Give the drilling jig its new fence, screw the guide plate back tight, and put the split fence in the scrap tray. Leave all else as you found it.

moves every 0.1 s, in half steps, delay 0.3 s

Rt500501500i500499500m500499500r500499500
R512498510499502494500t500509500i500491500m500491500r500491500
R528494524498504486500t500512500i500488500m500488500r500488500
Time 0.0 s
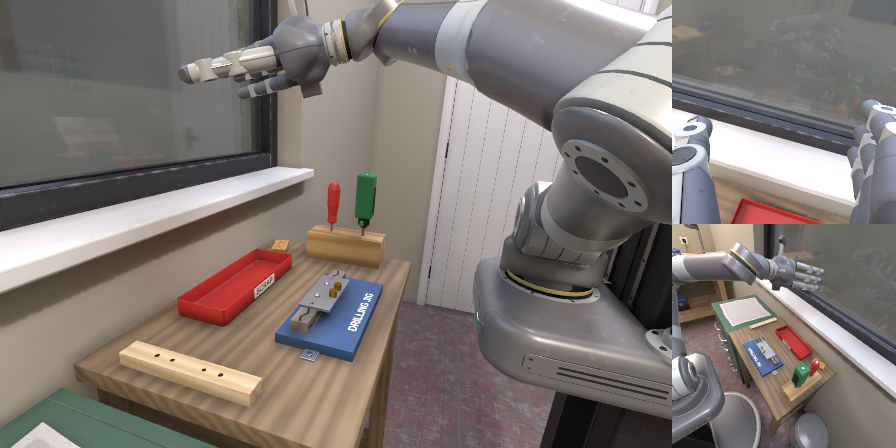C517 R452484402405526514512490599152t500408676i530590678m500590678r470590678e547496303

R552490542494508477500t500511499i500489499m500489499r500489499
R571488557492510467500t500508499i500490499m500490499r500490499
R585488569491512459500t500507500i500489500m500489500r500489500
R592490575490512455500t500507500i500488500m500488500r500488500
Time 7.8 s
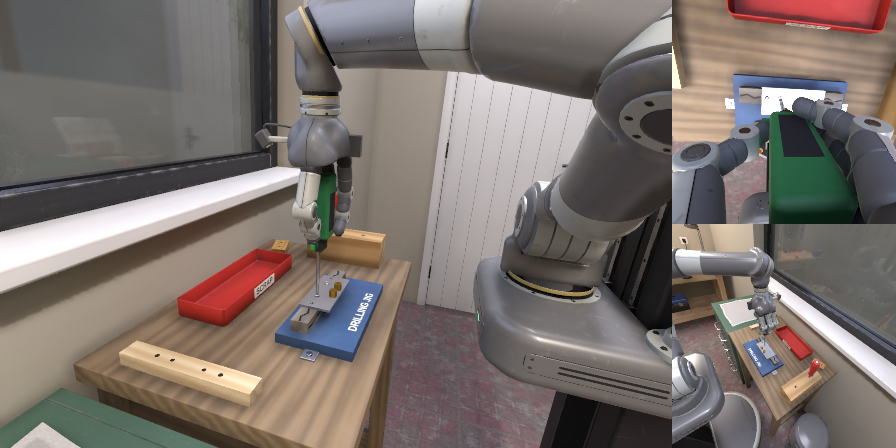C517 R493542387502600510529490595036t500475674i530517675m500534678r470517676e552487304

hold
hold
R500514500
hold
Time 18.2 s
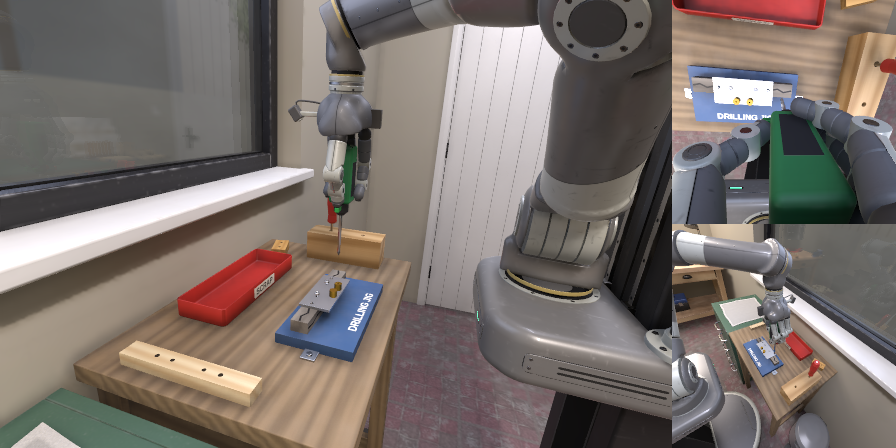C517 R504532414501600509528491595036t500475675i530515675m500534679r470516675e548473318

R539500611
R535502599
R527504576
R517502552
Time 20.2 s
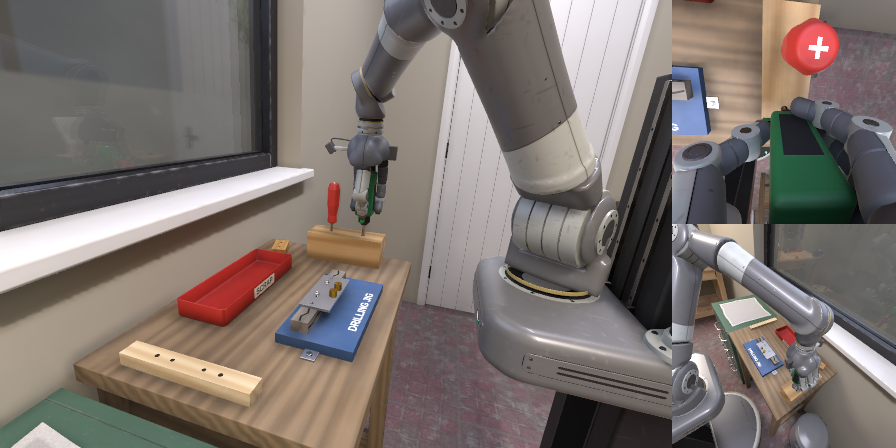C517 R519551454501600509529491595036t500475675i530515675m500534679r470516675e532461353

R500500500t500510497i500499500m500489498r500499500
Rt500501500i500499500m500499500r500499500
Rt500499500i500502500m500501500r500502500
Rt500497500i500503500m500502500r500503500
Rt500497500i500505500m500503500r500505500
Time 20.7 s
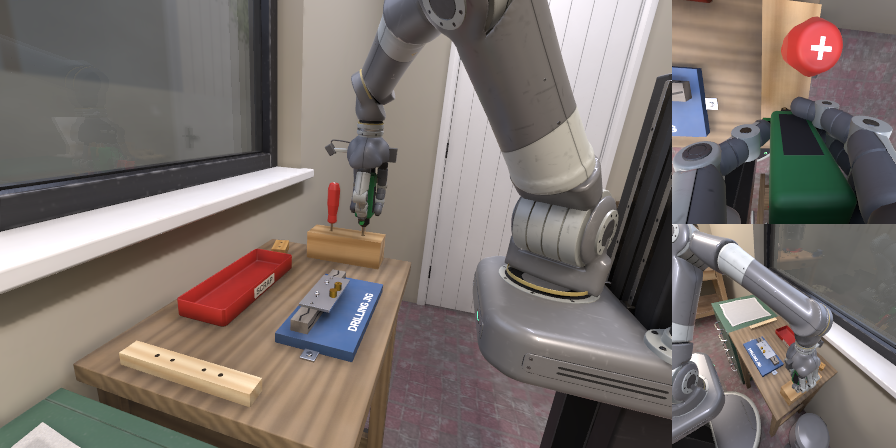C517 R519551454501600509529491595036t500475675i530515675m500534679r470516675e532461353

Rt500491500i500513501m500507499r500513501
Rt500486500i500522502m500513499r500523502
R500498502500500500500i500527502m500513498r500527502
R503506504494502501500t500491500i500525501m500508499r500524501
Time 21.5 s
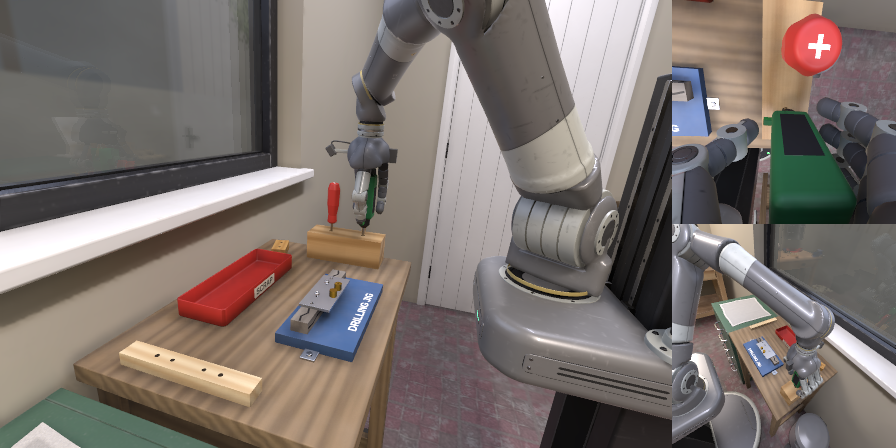C517 R519552455501600506530494595068t500459675i530546677m500551678r470546677e532460355

R504502511513500496500
R504500511517500495500
R506500511515500495500t500501501m500499500
R503502508510500496500
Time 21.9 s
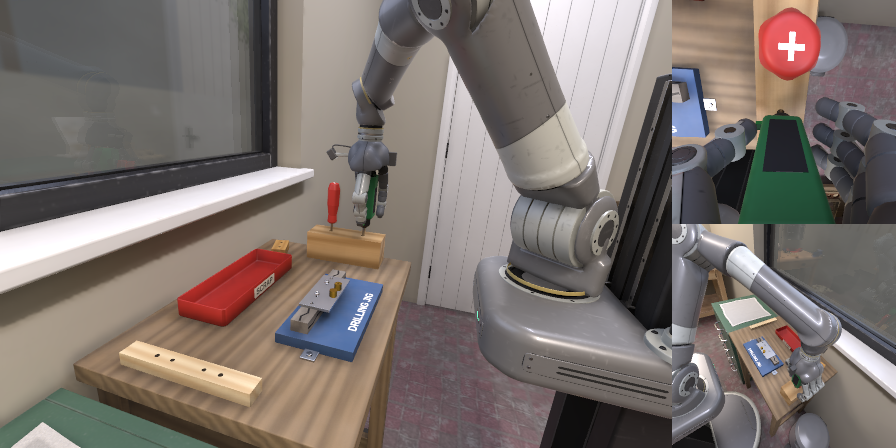C517 R520554457502600504531496595062t500457675i530541678m500542678r470541678e531460360

hold
hold
hold
R499488494490500504500t500497500i500504500m500504500r500504500
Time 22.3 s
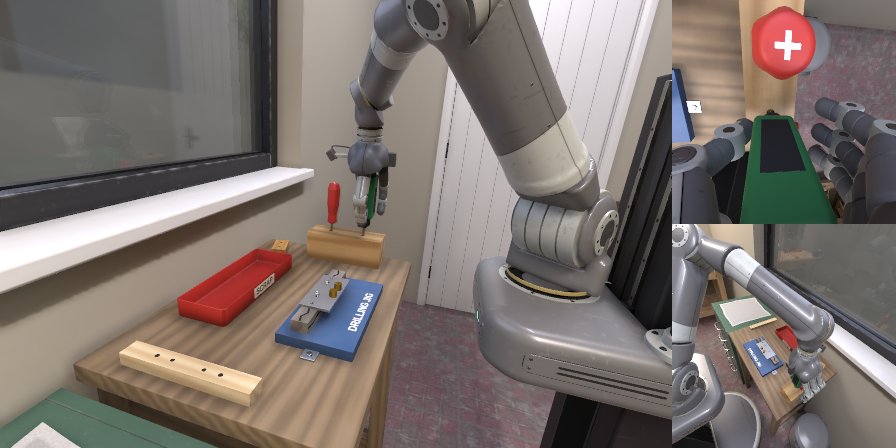C517 R520554459504599513531487594062t500456676i530541678m500541678r470541678e529463355

R496470489483500507500e521474529
R496438490483500507500i500503500r500503500
R496410490487500504500
R499392492
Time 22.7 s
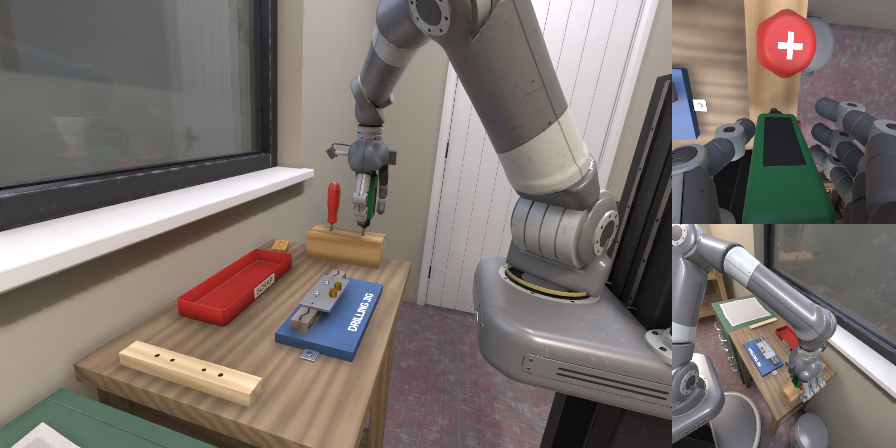C517 R520552458502600508531492595064t500456676i530542678m500542678r470542678e530462356

R499388494498498500500
R491396481500488500500
R486412464502474502500
R480448445505460503500
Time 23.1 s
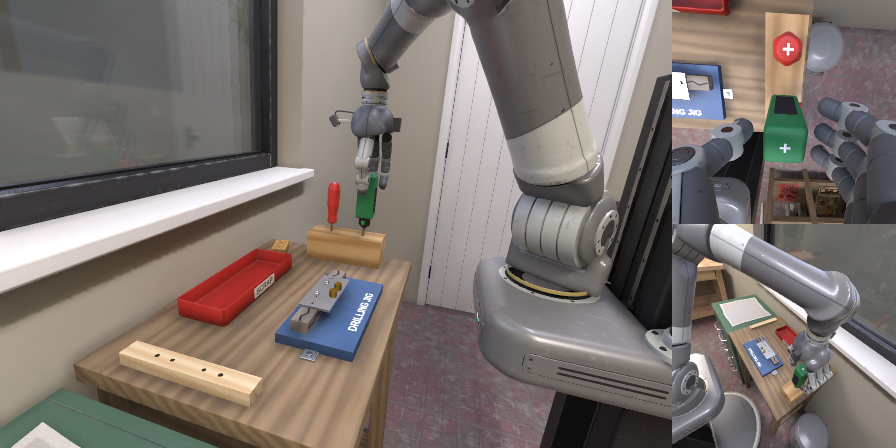C517 R520531456499600501531499595068t500453676i530544678m500544678r470544678e538455359

R476486431507452505500
R473514427507450505500
R475530427507448505500
R476544429507448505500
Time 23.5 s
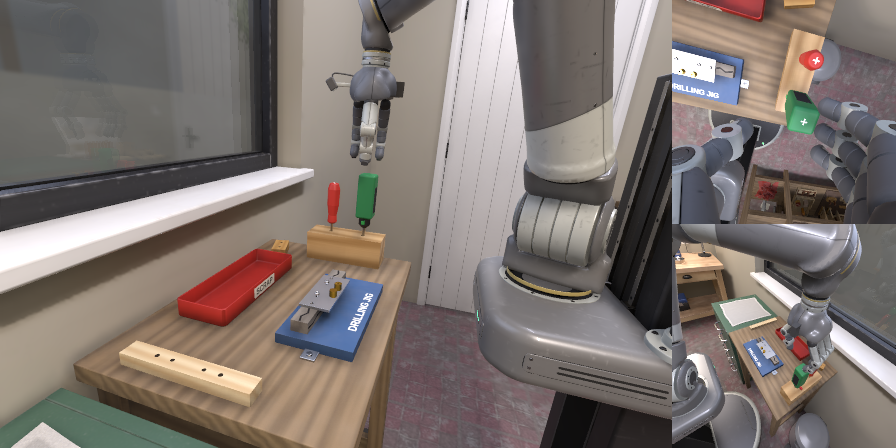C517 R516516447496600504508496600068t500453676i530544678m500545678r470544678e550450353

R475552427507450505500
R473558427507450507500
R476564429507448507500
R476568429507448505500
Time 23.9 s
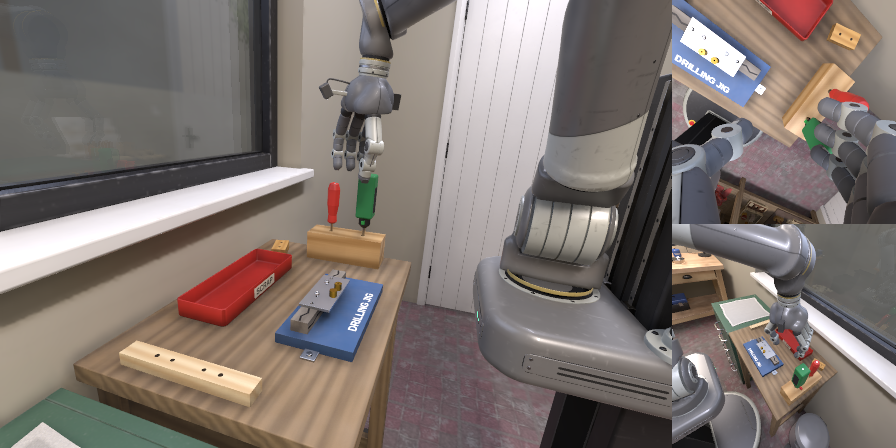C517 R510524431490599508469489595068t500453676i530544678m500545678r470544678e559453338

R476570429507450507500e525522457
R476570429507450507500e519526456
R476570431507450507500e513530457
R477564437505454507500e515522469
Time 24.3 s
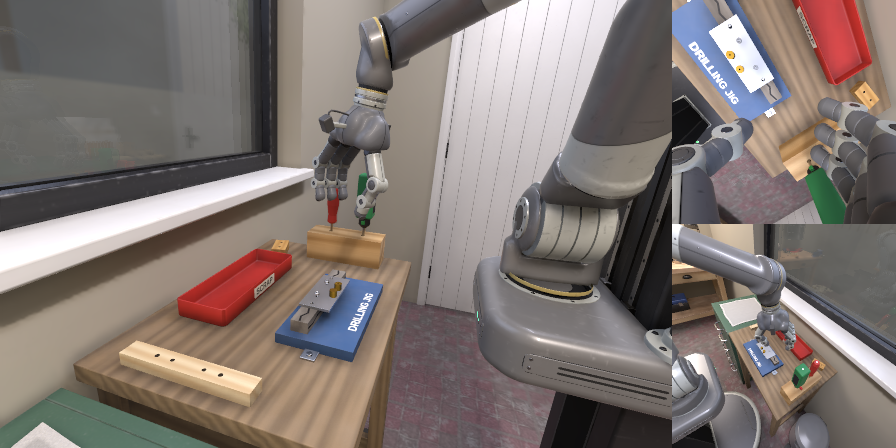C517 R505538415482598508435482574068t500453676i530544678m500545678r470544678e569455328

R478558443505458505500e514516477
R484544454505468505500e504520477
R491530469503478504500e501514484
R495514485e501502496
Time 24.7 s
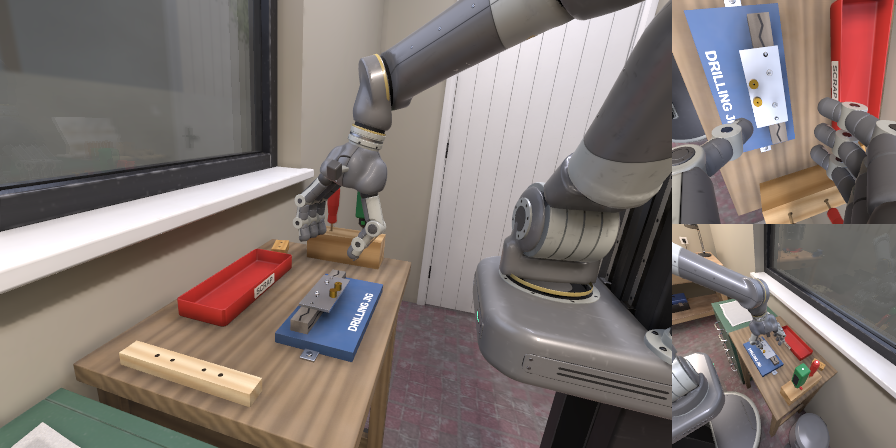C517 R499553400475597506414475545068t500453676i530544678m500545678r470544678e572461319

hold
hold
R500500500500500500500
R500502502i500501500r500501500
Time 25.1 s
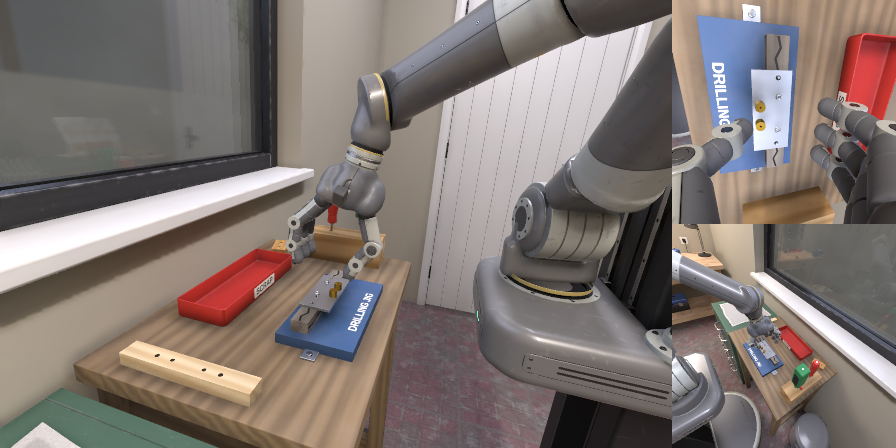C517 R497559394473596504409473532068t500453676i530544678m500545678r470544678e573464315

R498514502498500490500
R496528501497500480500
R494542501497500472500
R496550501497500470500
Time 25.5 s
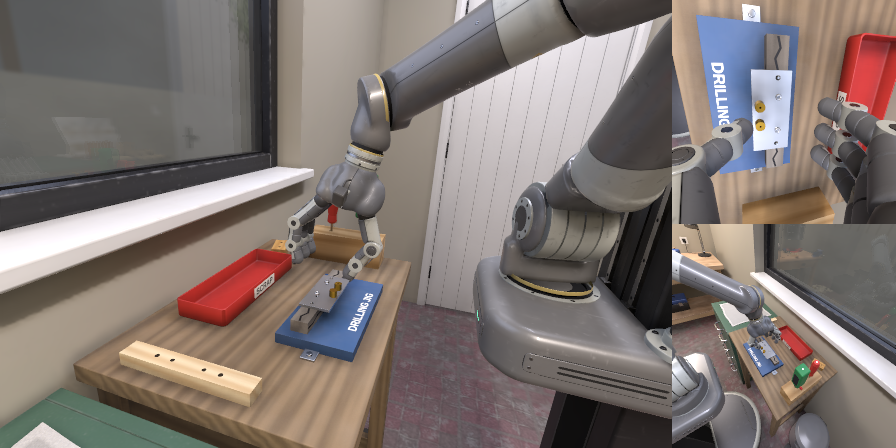C517 R498560394474596504409474532068t500453676i530544678m500545678r470544678e573464316

R498548500496500478500
R500538502
R502520500500500498500
hold
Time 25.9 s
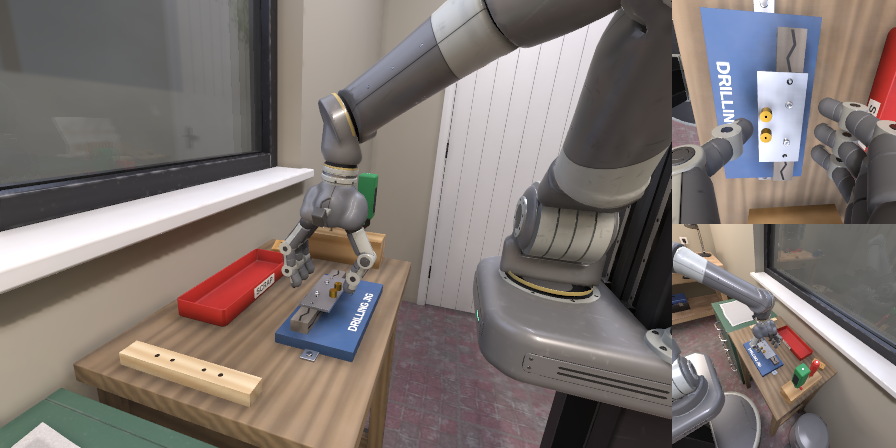C517 R497569394494600502406494532068t500453676i530545678m500545678r470545678e560464320

hold
R500500502
Rt500505500i500496500m500496500r500496500
Rt500512500i500488500m500488500r500488500
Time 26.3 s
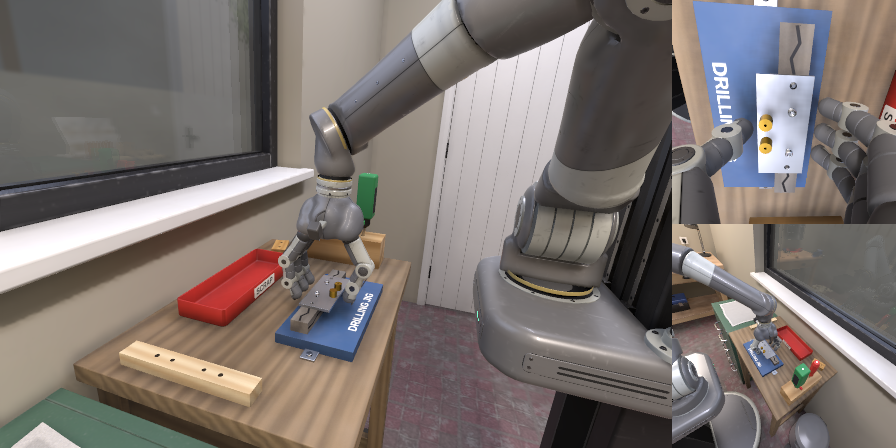C517 R497573394497600501405496532068t500453676i530545678m500545678r470545678e555466321

Rt500508500i500493500m500493500r500493500
Rt500507499
Rt500512497i500496499m500496499r500496499
Rt500521494i500491498m500491498r500491498
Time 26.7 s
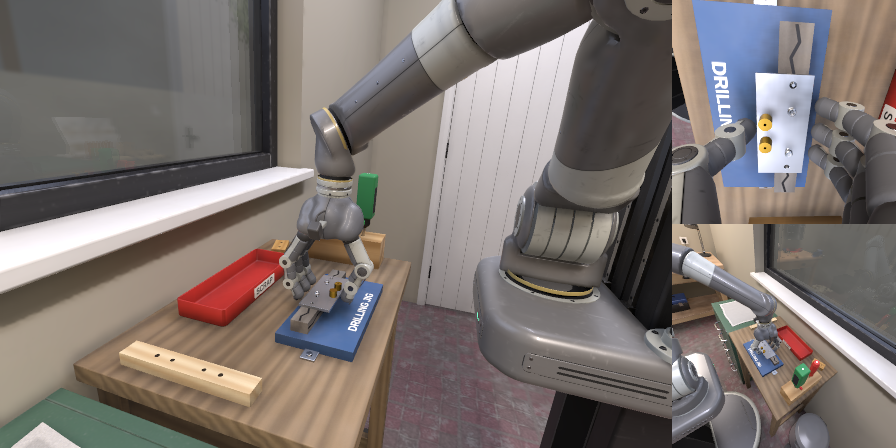C517 R497573394497600501405496532056t500459676i530539678m500538678r470538678e555466321

Rt500522494i500490498m500490498r500490498
Rt500524493i500487497m500487497r500487497
hold
hold
R498492500i500488498
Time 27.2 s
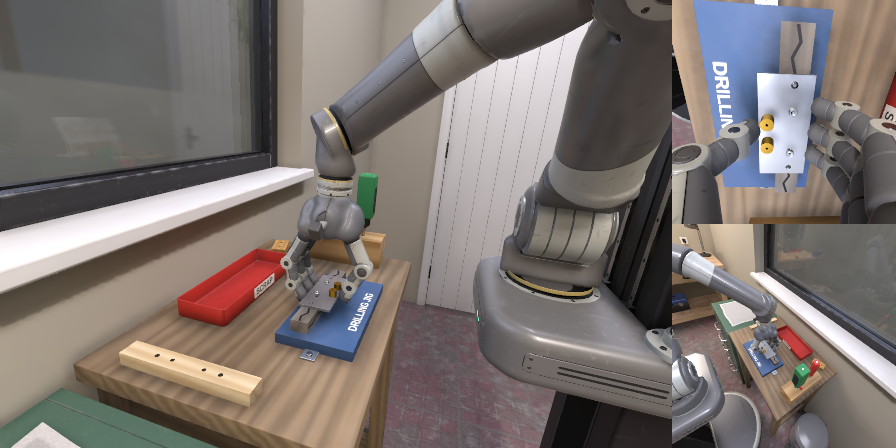C517 R497573394497600501405496532050t500462676i530536678m500536678r470536678e555466321

R498484500
R498474500
R498466500
R500462500e518494497
R500462500
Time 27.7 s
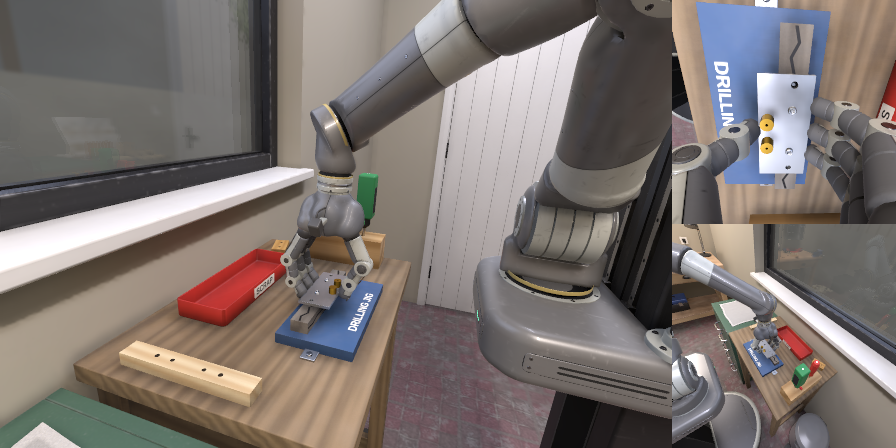C517 R497571394496600502405496532050t500462676i530536678m500536678r470536678e556465321

R493466497500492500500
R483474497500482500500
R467486496500470498500
R454496494500462498500
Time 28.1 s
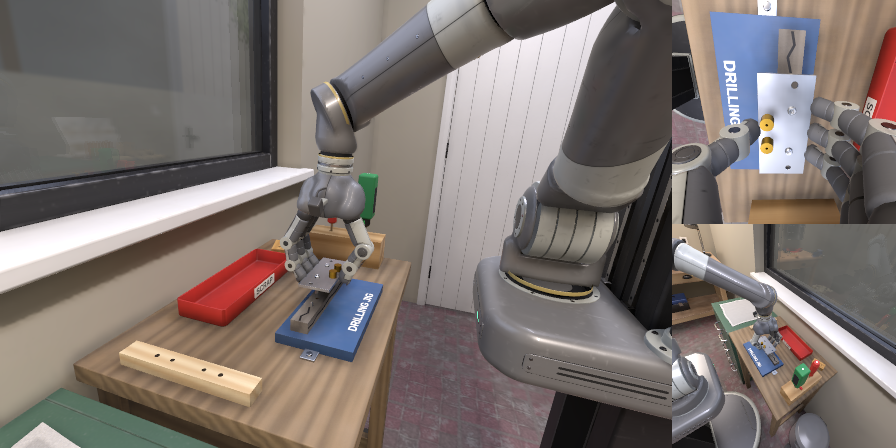C517 R497563394496600501405496532050t500462676i530536678m500536678r470536678e560463321

R448500495500456500500
R446502493500454502500e478486536
R444502493500452502500e473490533
R444502493500452500500
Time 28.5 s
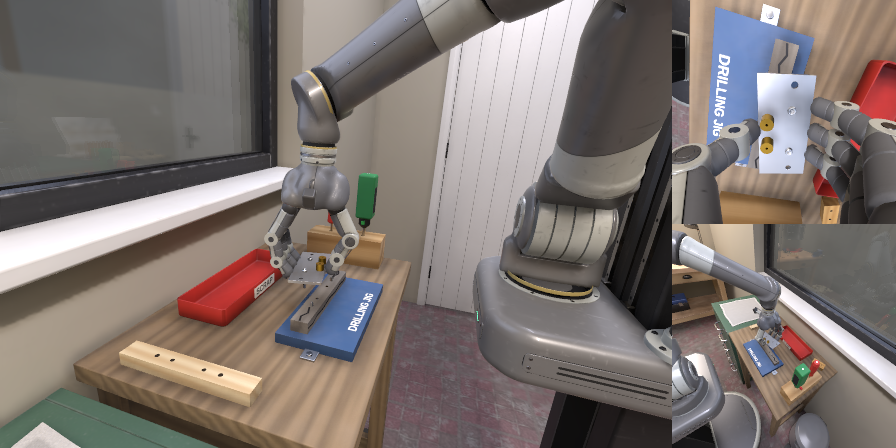C517 R489561393497600501400497507050t500462676i530536678m500536678r470536678e559459327

R446500493500452500500
R446500493500454502500
R446500493500454502500e470502527
R446502493500452502500e466506524
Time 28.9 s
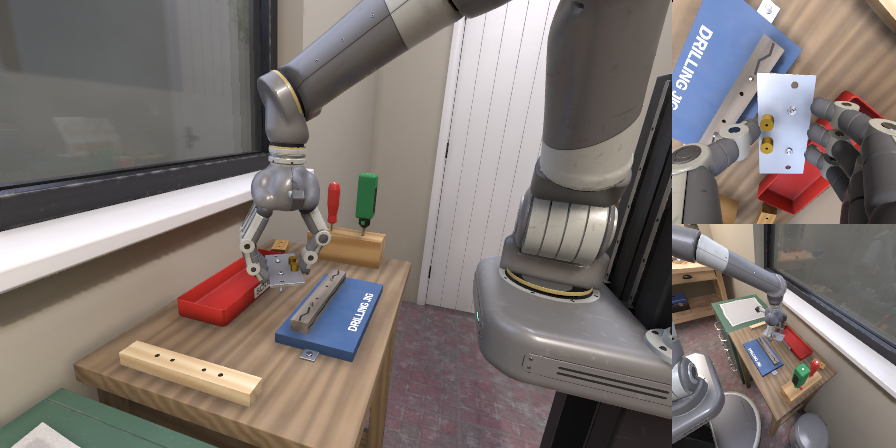C517 R476561391497600499405497470050t500462676i530536678m500536678r470536678e553456336

R444502493498452502500e466508524
R444502493498454502500
R446502493500454500500
R446500493500454500500
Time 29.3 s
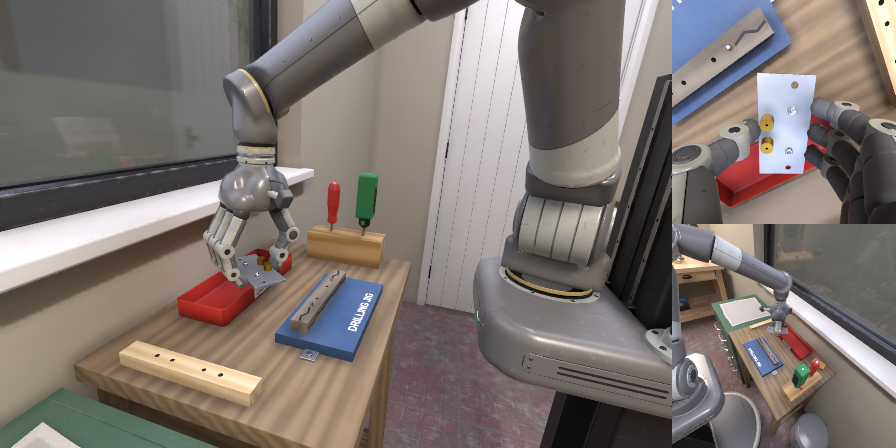C517 R464562389497600498422497438050t500462676i530536678m500536678r470536678e546457342

R448502493500456502500
R454504494500460502500
R465508496498470502500
R477514498498482502500e480514503
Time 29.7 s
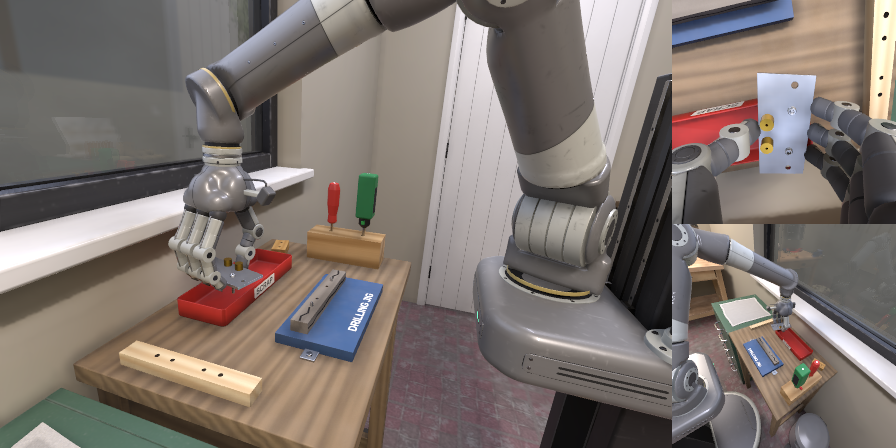C517 R452562387499600497449497414050t500462676i530536678m500536678r470536678e537460347

R490510500500492500500
hold
R502498500500500502500
hold
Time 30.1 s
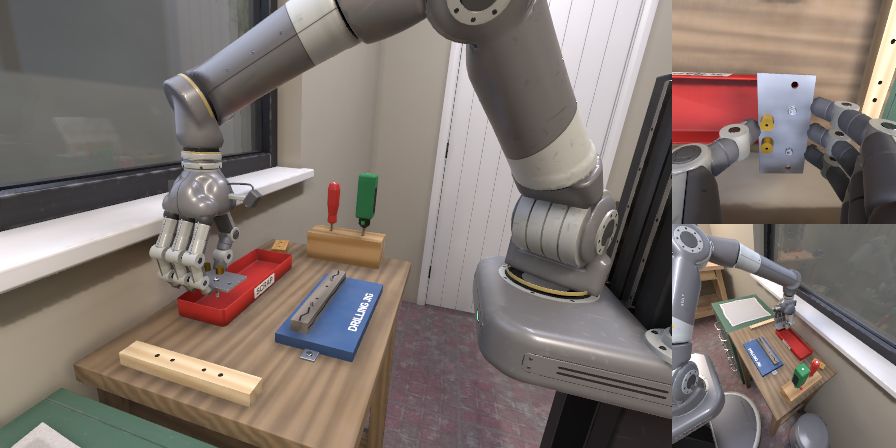C517 R445565387499600497467496406050t500462676i530536678m500536678r470536678e531463350

hold
hold
hold
R500514500500500498500
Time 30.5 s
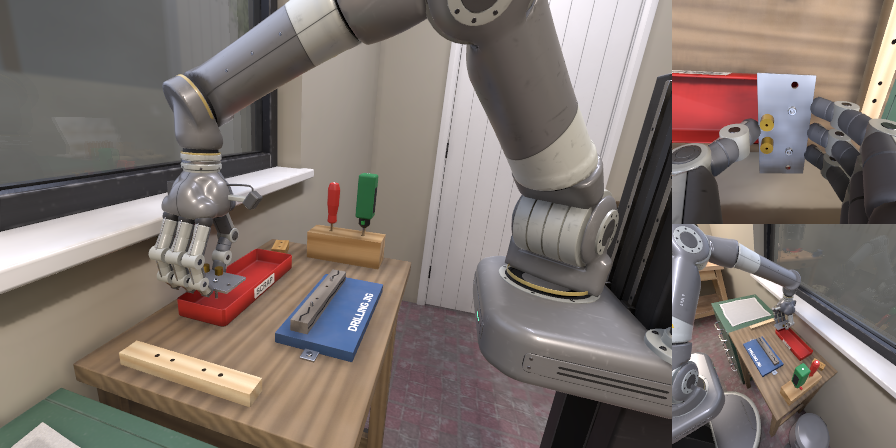C517 R445565386498600497468497405050t500462676i530536678m500536678r470536678e531463350

R502528500
R500534502
R502530500
R502522500
R500514500
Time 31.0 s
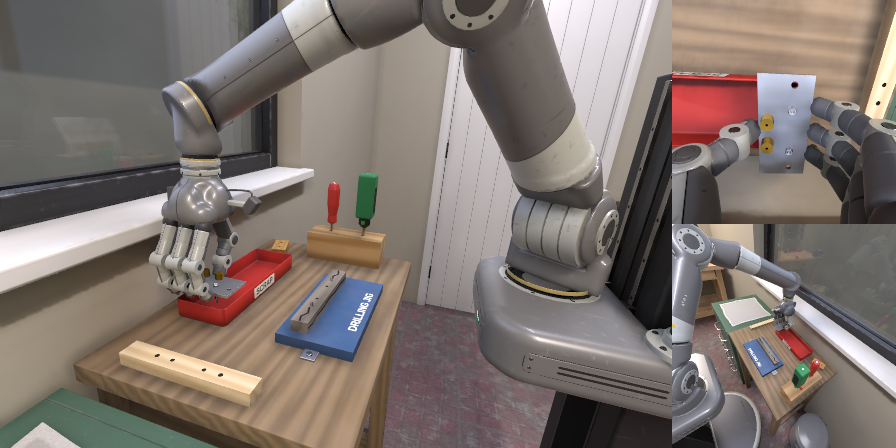C517 R445568386499600497468497405050t500462676i530536678m500536678r470536678e530464350

R500506502
hold
hold
hold
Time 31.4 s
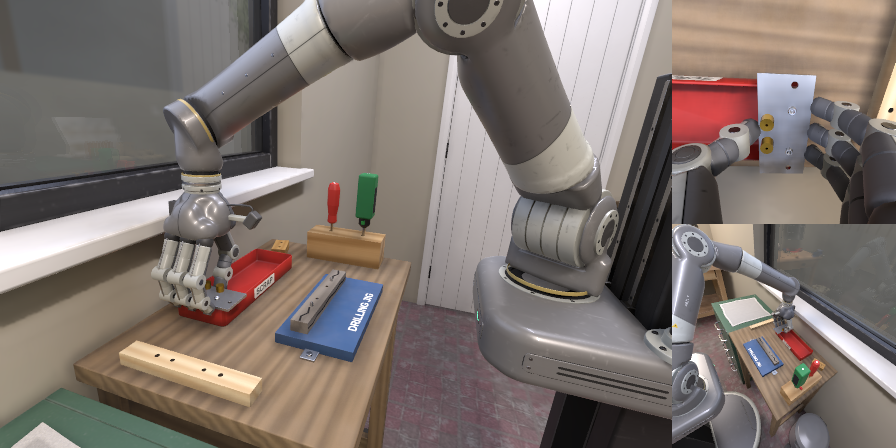C517 R445574386499600497468497405050t500462676i530536678m500536678r470536678e528466350

R500500500t500512498i500494499m500494499r500494499
Rt500499500i500499500m500499500r500499500
Rt500498500i500501500m500502500r500502500
Rt500498500i500503500m500503500r500503500
Rt500498500i500504500m500504500r500504500
Rt500496500i500505500m500505500r500505500
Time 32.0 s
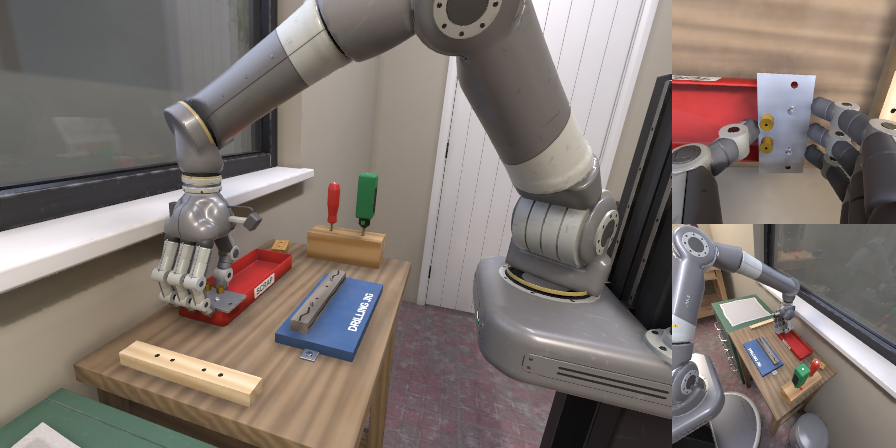C517 R445574386499600497467497405053t500460676i530536678m500536678r470536678e528466350

hold
hold
R500478500
R504456499500502500500e516486499
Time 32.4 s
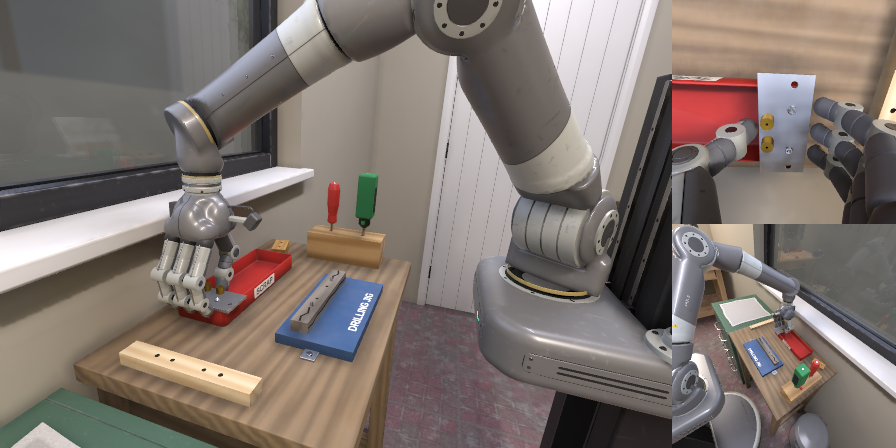C517 R445574386499600497467497405060t500458676i530541678m500541678r470541678e528466350

R521448503498516502500e532476495
R538456506497532505500
R550472508495544505500
R555490511495548505500
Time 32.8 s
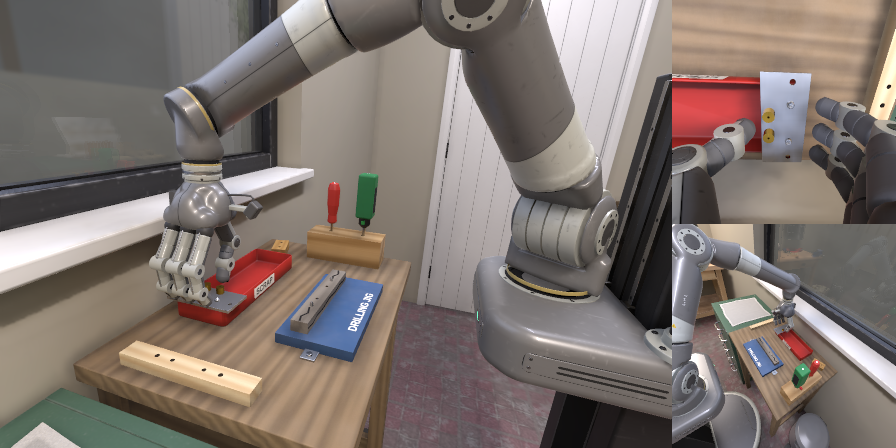C517 R446568387499600497465496406063t500456676i530542678m500542678r470542678e530464350

R557498511495550505500e550474485
R558498508495550507500e552476481
R558496508495550507500e554478483
R559496510495550505500e554480485
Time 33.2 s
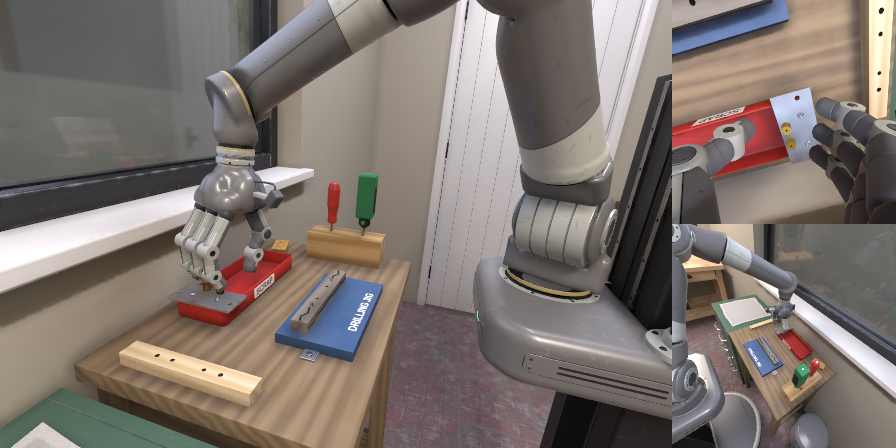C517 R457563388493600494436491423063t500456676i530542678m500542678r470542678e540457348

R559498510495550505500e554484483
R558498508495550507500e555488476
R558498506495550507500e551496469
R556498509495550505500e548504459
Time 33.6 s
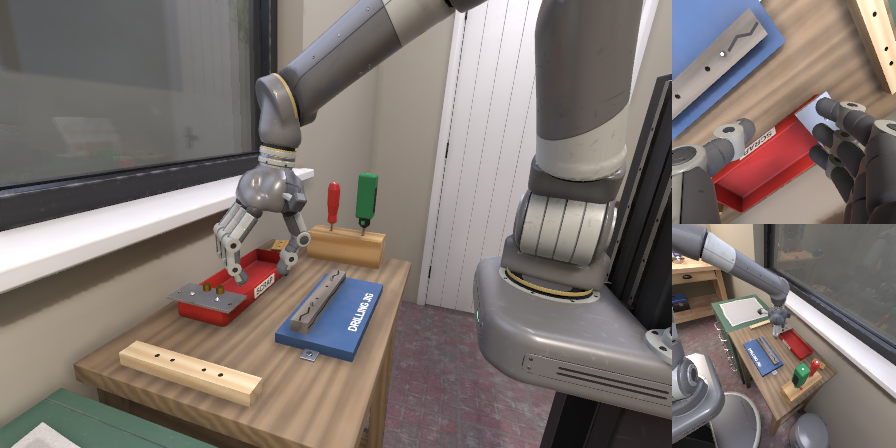C517 R470562391485599494413484454063t500456676i530542678m500542678r470542678e553452345

R556498509495550505500e542512450
R556496509497548505500
R554498507497546505500
R546500506497540505500
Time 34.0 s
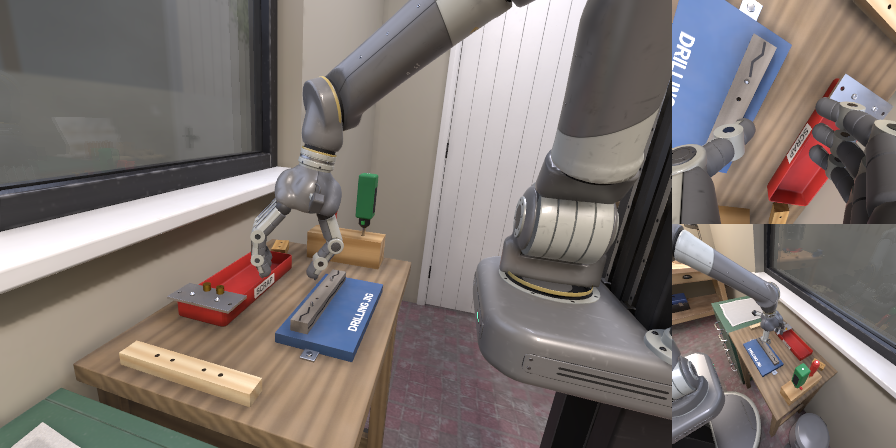C517 R482561393477597498403477492063t500456676i530542678m500542678r470542678e565450339

R536500506496530503500
R525498504496522503500
R513500502
hold
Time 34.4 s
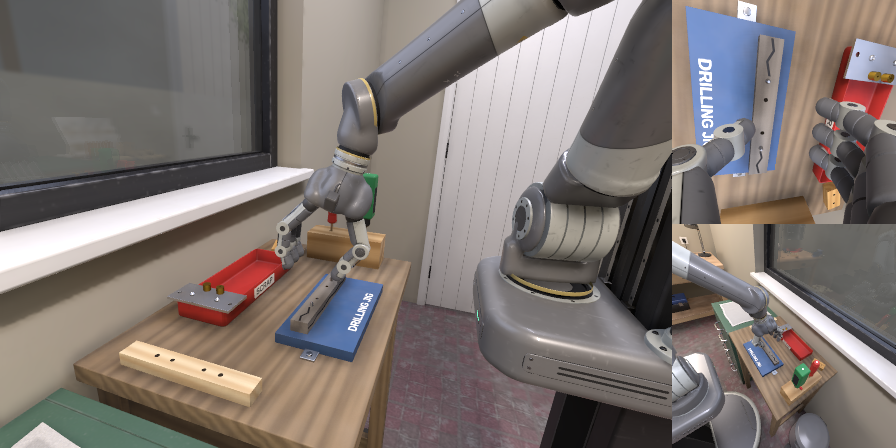C517 R493561394473596503407473525063t500456676i530542678m500542678r470542678e573455326

R498500500502500498500
hold
R500500500500500500500
hold
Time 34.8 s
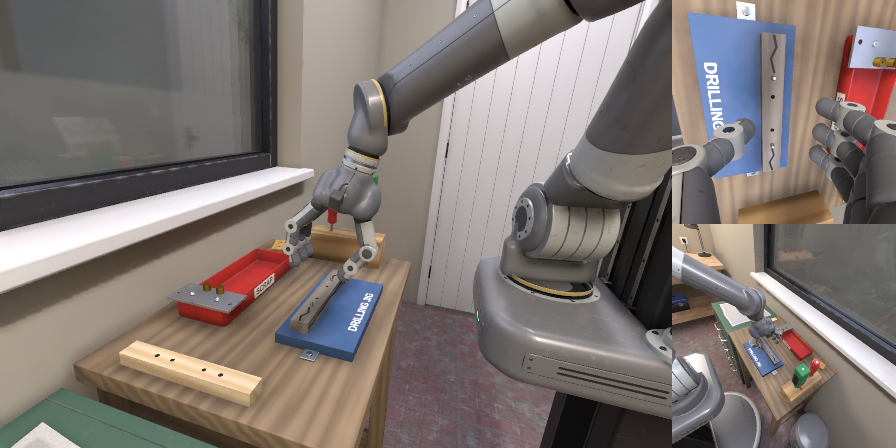C517 R496561395472596504409473532063t500456676i530542678m500542678r470542678e575458323

R500502502500500498500t500504500i500496500m500496500r500496500
R498514500498500490500t500507500i500494500m500494500r500494500
R498528500497500480500t500506499i500497500m500497500r500497500
R496544503498500474500t500503500i500497500m500498500r500498500
